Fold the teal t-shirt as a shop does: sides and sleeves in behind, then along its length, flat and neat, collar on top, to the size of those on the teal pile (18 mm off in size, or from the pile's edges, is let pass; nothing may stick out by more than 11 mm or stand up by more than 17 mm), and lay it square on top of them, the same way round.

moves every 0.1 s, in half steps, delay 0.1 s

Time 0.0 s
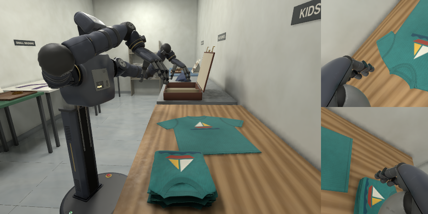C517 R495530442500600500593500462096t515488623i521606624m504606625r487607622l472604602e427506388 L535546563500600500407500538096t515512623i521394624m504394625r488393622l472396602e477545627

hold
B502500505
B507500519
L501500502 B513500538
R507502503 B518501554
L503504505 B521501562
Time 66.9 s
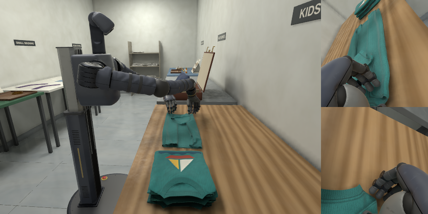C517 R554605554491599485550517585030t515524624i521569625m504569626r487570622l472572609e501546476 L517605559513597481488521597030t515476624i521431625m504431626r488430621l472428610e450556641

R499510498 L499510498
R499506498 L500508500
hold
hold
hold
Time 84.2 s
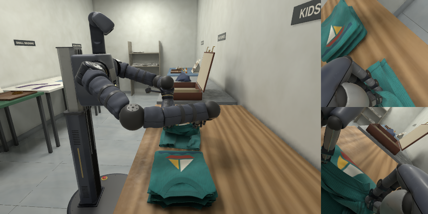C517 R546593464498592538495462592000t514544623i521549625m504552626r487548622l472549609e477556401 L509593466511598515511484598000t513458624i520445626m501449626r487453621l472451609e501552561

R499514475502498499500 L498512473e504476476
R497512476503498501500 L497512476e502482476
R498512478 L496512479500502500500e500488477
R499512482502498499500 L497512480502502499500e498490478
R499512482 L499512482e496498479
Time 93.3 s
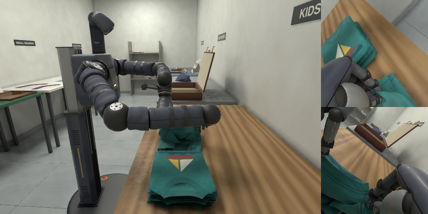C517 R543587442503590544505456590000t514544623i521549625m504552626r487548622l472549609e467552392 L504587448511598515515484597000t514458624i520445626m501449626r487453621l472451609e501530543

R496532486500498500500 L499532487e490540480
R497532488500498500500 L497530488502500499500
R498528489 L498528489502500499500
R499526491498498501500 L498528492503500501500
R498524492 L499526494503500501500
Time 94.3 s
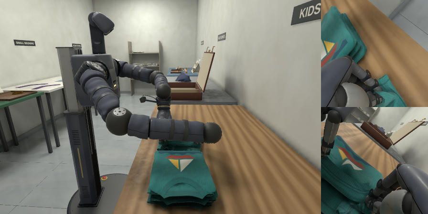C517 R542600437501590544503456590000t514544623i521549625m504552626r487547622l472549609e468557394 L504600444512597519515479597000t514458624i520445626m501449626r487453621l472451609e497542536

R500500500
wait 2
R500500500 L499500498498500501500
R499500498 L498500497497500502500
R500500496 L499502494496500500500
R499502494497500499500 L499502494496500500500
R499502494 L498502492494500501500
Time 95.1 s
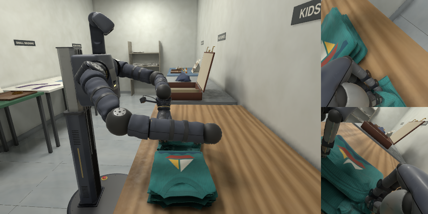C517 R542600436501590544503456590000t514544623i521549625m504552626r487547622l472549609e467557394 L504600443512598517515482597000t514458624i520445626m501449626r487453621l472451609e497543537

R499502494 L498500492494500501500
L499500494496500500500
R498500497 L498500497496500500500
hold
hold
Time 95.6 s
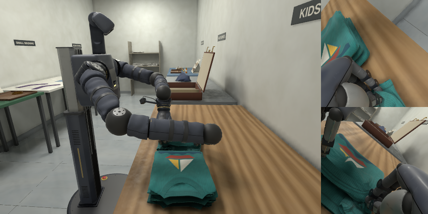C517 R542601435502590543503457590000t514544623i521549625m504552626r487548622l472549609e467557394 L503600441511599513515486598000t514458624i520445626m501449626r487453621l472451609e497544537

L500500500
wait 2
R502500499496500500500t505533482i498481491 L499500498498500501500t506464480i499522490
R501500497493500500500t504521489i499490495m501495496r500505500l499505501 L498500497494498501500t505476488i500514493m503505496r500495501l499495501
R498502497493500500500t501499498i500507500m500506498r500510500l499511501 L500500496491498501500t502498497i500499498m502494499r499486501l499487501
R498502497494502501500t500485501i500510499m500512499r500520502l500516500 L500500496491500501500t501513500i499489500m501487500r499483500l500485500
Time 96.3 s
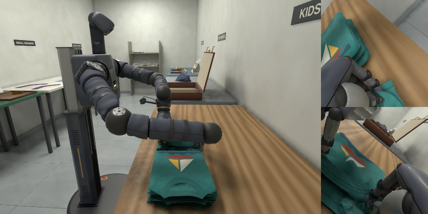C517 R542601434502592540503460592000t515545623i522551626m504554626r487550622l472552610e467556393 L503600441510599510515489598000t514457624i522444626m502448626r487450622l472448610e497545538

R500500496494502501500t500481502i499515500m500512500r500514500 L500500496494500501500t501517501i499490500m502487500r500487500l501486500
R499500494493500500500t500485502l501506499 L500500496494498501500t501517502i500491500m501490500l501493499
R499500494493500500500t500494501i500506501l500504500 L500500496493498500500t500506501i500497500m501496500r501497500l501496499
R500500496493502500500t500499500l500503500 L498500497491500501500
R499500494493502500500m500499500 L499500494491500501500t500498500i500501500m500501500l500499500
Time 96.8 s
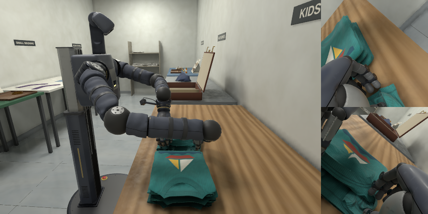C517 R542601433501594534504466594024t515527624i521566626m504567625r487566622l472567609e466555392 L503600439510599503514496599026t515474625i521433625m504433625r487434622l473432609e497547540

R498500492494500501500m500499500 L499500494492498502500
R499500491494502501500 L499500491491498501500
R499500491493502500500 L499500491491498501500
R497500490493504500500e494486490 L497500490491498501500
R497498488493504500500 L497498488489498502500
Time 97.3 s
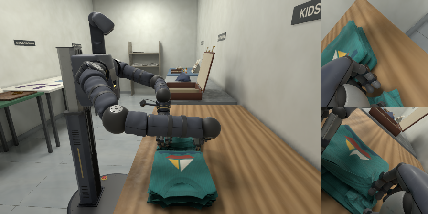C517 R541602430502596529505471596023t515528624i521566626m504566625r487566622l472569609e466554391 L502600437508600496513503599023t515472624i521434625m504434625r488434622l472432609e497550541

R496498486491502501500 L499500487489498502500
R496500486491502501500 L499500487491498501500
R496500486493504500500 L497500488491498501500
R498500485493504500500 L496498486488498500500
R499498487492504502500 L497500488488498500500
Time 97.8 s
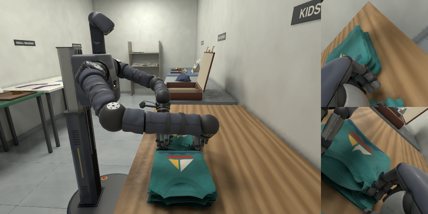C517 R540602426502598521509479597023t515528624i521566626m504566625r487566622l472569609e463551389 L502600433507599486511513599023t515472624i521434625m504434625r488434622l472432609e496553542

R499498491492502502500 L499500491489496502500
R501500495491502501500 L499500494489496502500
R502498496493504500500 L498498497491498501500
R501494497496506500500 L499494498493498500500
R502488499498508501500 L500490500496496500500
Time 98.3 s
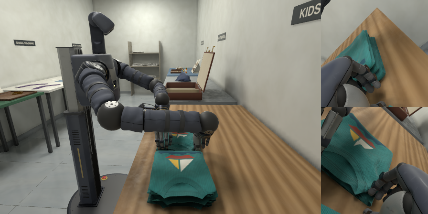C517 R541601423502599514512486598023t515528624i521566626m504566625r487566622l472569609e463549388 L501600430507597477508522597023t515472624i521434625m504434625r488434622l472432609e495556544

R504480500500508500500 L498482501496494500500
R503470498500510500500 L498474501496494500500
R503462498500510500500 L496466500496496500500
R504458500500510500500 L496462500497496499500
R504454500500510500500 L497458502497496499500e510478505
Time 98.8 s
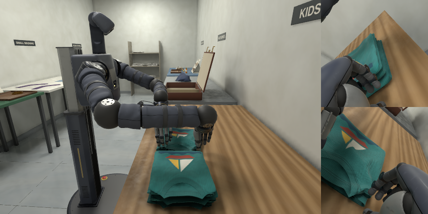C517 R541595423502599514520486597023t515528624i521566626m504566625r487566622l472569609e461547386 L501595430508596474504526597023t515472624i521434625m504434625r488434622l472432609e496555545

R504456500500508500500 L497460502497496499500
R503472501 L498474501
R502490499500502500500
hold
hold
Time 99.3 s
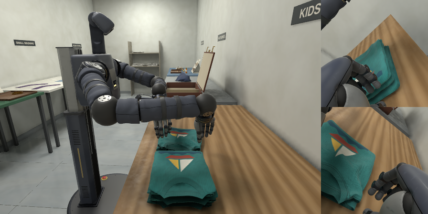C517 R542587423503599514526486596023t515528624i521566626m504566625r487566622l472569609e460544385 L500587430509596473502527596023t515472624i521434625m504434625r488434622l472432609e498551546

R497496502t500496500i500504499m500505500r500505500l500504500 L501496513501500502500t500504500i500496500m500496500r500496500l500496500
R495492503499498498500t500487500i500513499m500513500r501511500l500512500 L504492526t500513500i500488500m500487500r500489500l500487500
R493488504i500513500m500513500r500511500 L506488534503500501500t500513500i500488500m500487500r500489500l500487500e515478528
R492488507m500508500r500509500l500508500 L507488535503502501500r500491500l500492500e519464531
R491488508502498499500 L509488539504502502500i500497500e516468535
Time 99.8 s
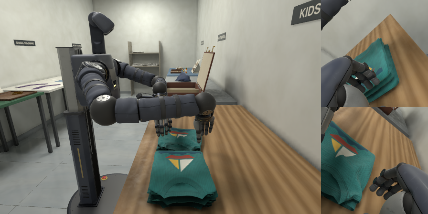C517 R541585423504599513525486596047t515516624i521578625m504578625r487577622l472580610e459543384 L501585435508596474502526597046t515484625i521423625m504422625r487423622l472419609e501547552

R491486508 L512486542e511482538
R487486510500498500500 L512486547504502502500
R485486514499498498500 L512486551504502502500
R484486517 L514486554505502501500
R483484518500498500500 L517484555505502501500
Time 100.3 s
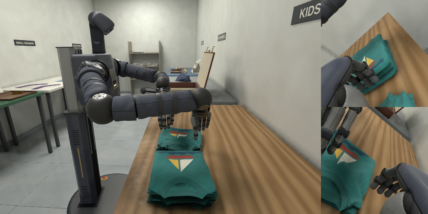C517 R539582426505599513523486596050t515515624i521579625m504579625r487580622l472582610e457542383 L504582446506597476503523597050t515486624i521421625m504421625r487420622l472418609e503544561

R481486519500496500500 L518484557505502501500
R479486520 L520486560504502502500
R477488523499498498500 L522488564504502502500
R474490527501498497500 L522490566507502503500
R474492530501496497500 L525492569507502503500e497486553
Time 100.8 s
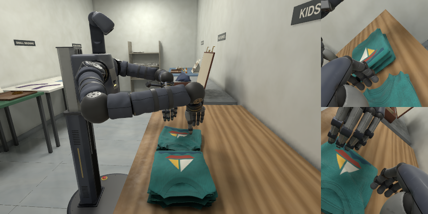C517 R534578431505599513521486597050t515515624i521579625m504579625r487580622l472582610e454540381 L509578462505598480504520598050t515486624i521421625m504421625r487420622l472418609e504542574

R472492531 L526492571505502501500e493500554
R471494537500498500500 L531494575505502501500
R469494545500498500500 L533496578507502503500
R464496557499496498500 L538498582507500503500
R462496565499496498500e496494498 L540498586507500503500
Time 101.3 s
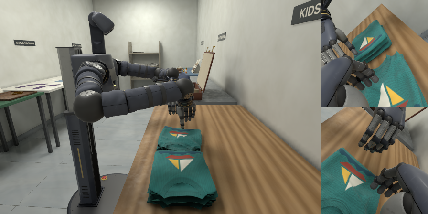C517 R525577442507599513518486597050t515515624i521579625m504579625r487580622l472582610e449539379 L518576484502599486505514599050t515486624i521421625m504421625r487420622l472418609e501542592

R458498577499496498500e502492499 L544498588507502503500
R459498586e512500504 L545496590507502503500
R458498593500498500500 L545498590508500505500
R460496597499496498500 L546498587507500503500
R462498600 L543498582507502503500
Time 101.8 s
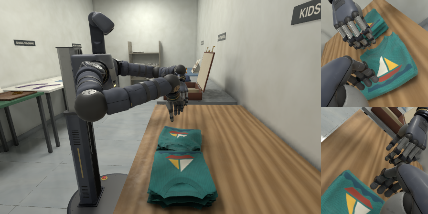C517 R515576461507599512515487598050t515515624i521579625m504579625r487580622l472582610e452539380 L528576506499600491506509599050t515486624i521421625m504421625r487420622l472418609e497541603

R467498600 L539498577507502503500
R472498597500496500500 L533500566507500503500e490488522
R477498593499496498500 L529500560507500503500e493484519
R482500590 L523500554507502503500
R487500590 L520500549505502501500
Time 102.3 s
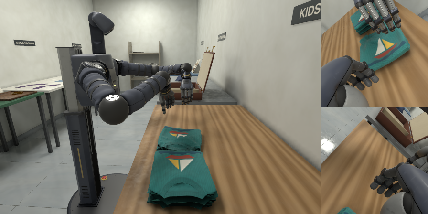C517 R507576487508599511512488599050t515515624i521579625m504579625r487580622l472582610e467545389 L538576525496600496506504600050t515486624i521421625m504421625r487420622l472418609e494539610

R489500591502498499500 L517500543505500501500
R491498590e565512568 L517498543505500501500
R493498589499498498500 L517498539505500501500
R497498588 L515500536504500500500
R500500589 L513502532505500501500
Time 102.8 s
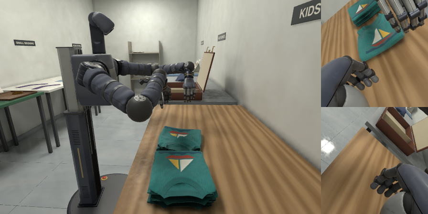C517 R504576511509599511510489599050t515515624i521579625m504579625r487580622l472582610e485550407 L543575537495600501507499600050t515486624i521421625m504421625r487420622l472418609e492537612

R501500586500498500500 L511500530505500501500
R503498582 L508500525505502501500
R504500580 L509500523504500500500
R503500575501498497500 L507500519504500500500
R506500571 L506498517504500500500
